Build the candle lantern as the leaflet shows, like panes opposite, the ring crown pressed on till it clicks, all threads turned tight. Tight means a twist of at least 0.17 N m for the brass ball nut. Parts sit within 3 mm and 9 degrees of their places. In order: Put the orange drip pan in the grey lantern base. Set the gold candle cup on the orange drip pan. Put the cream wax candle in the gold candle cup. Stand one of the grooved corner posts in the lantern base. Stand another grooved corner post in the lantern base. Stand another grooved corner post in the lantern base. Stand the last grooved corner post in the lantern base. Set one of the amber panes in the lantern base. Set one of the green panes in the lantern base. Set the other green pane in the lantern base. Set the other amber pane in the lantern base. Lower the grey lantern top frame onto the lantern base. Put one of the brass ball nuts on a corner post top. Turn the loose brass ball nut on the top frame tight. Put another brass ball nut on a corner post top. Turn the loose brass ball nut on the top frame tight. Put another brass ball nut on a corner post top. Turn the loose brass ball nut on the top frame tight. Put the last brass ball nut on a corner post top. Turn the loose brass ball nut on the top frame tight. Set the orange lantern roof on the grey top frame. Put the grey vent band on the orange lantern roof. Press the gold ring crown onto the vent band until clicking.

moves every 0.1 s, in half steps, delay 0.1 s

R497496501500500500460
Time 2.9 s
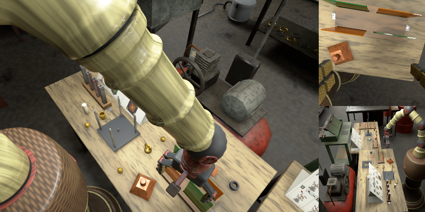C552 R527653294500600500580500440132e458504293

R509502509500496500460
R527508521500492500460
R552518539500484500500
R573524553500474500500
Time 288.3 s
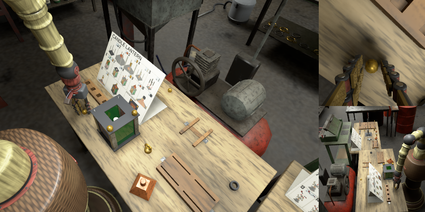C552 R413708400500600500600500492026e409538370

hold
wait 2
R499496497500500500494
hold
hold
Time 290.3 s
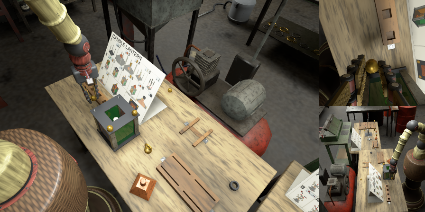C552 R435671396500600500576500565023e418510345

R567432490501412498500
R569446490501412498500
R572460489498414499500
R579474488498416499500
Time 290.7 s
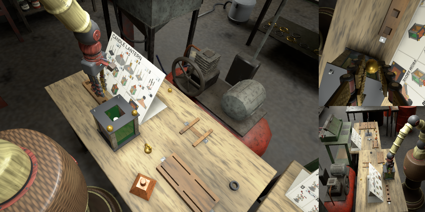C552 R448659394500600500525500597023e422506338

R580488486501424498500
R559510487501448498500
R532526492501474498500
R509522496
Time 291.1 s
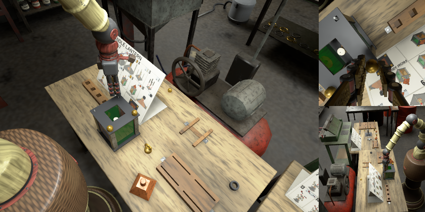C552 R462659393500600500481500598023e428507338

R501508498
hold
R500496496500500500500
hold
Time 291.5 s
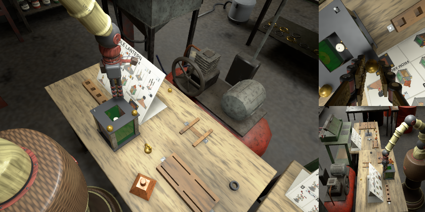C552 R463661393501600500479500598023e428508339

R501500498
R498504499
R498504499
R499504497
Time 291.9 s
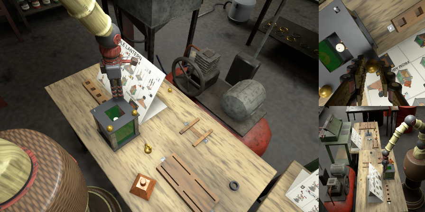C552 R463662393501600500479500598023e429509340

R499504497
R499506497
R501504498
R499496497
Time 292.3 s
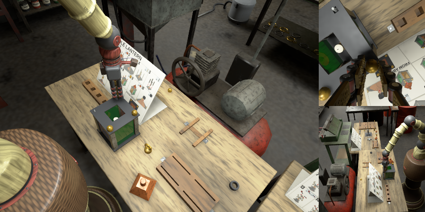C552 R462663393501600500479500598023e429509340

hold
hold
hold
hold
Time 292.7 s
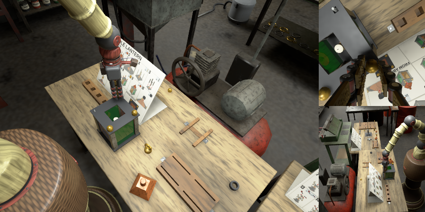C552 R462663393501600500479500598023e429509340

hold
R499496497500544500500
R499496497500588500500
R499498497500614500500
R499498497500616500500
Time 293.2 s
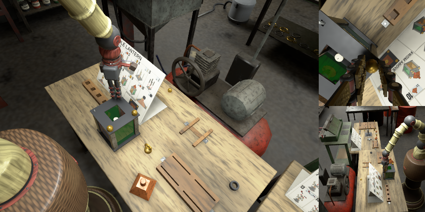C552 R462663393501600500527500596023e429509340

R499498497500616500500
R499498497500614500500
R499498497500614500500
R499498497500614500500
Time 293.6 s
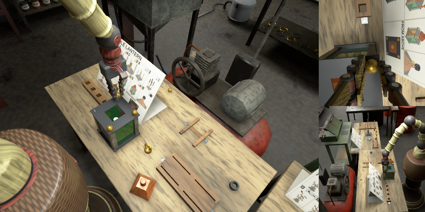C552 R463663393501600499588500547023e429509340

R499498497500616500500
R499498497500616500500
R499498497500616500500
R499498497500614500500
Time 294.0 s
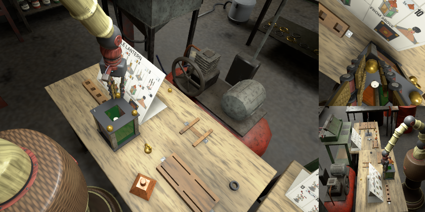C552 R463663393500600499595500469023e429510341

R499498497500614500500
R499498497500614500500
R499498497500616500500
R499498497500616500500
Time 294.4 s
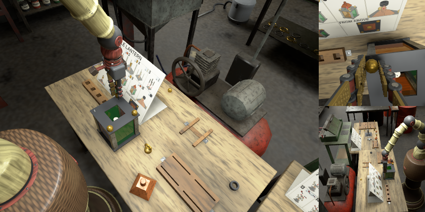C552 R463663393499600500544500410023e430510340

R499498497500614500500
R499498497500614500500
R499498497500614500500
R499498497500616500500
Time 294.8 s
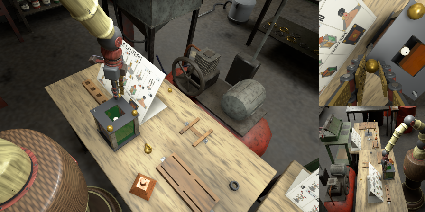C552 R463663393499600501466500406023e430509340

R499498497500616500500
R499498497500616500500
R499498497500614500500
R499498497499614502500
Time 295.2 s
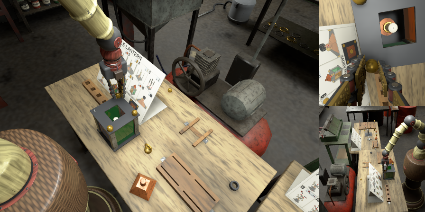C552 R462664393500600502409501459023e429509340

R501498498499614502500
R501498498500608500500
R499498497500570500500
R501498498500530500500
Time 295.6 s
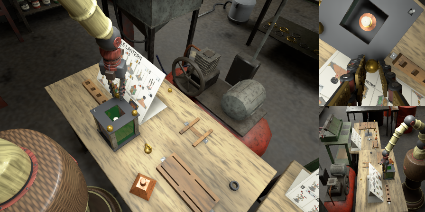C552 R462664393500600501404500527023e429509340

hold
hold
R501498498500496500510
R501498498500486500508
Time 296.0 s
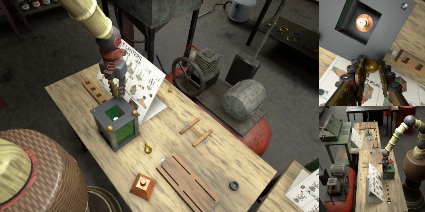C552 R462664393500600501404500529023e429509340

R499498497500450500500
R499498497500410500500
R499498497502388501500
R500496496502384501500
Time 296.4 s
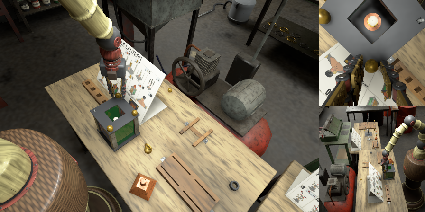C552 R462664393500600501403500477031e429509340

R500496496502384501500
R500496496500384500500
R501496498500384500500
R501496498500384500500
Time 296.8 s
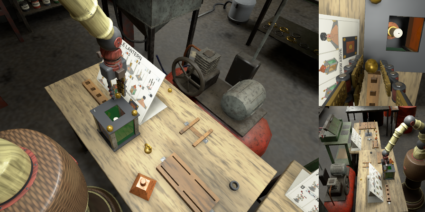C552 R462664393499600500450500414031e430509340

R501498498502382501500
R500498496502382501500
R500496496500384500500
R500496496500384500500
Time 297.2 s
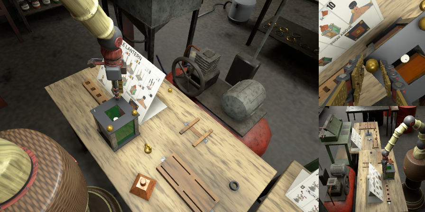C552 R462664393499600500529500404031e430510340

R501496498500384500500
R501498498500384500500
R501498498500384500500
R500498496500384500500
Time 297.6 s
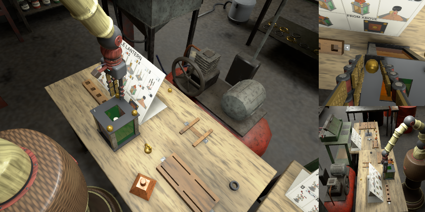C552 R462664393500600499589500455031e429510341

R500496496502384501500
R499496497502382501500
R499496497500382500500
R499498497500384500500
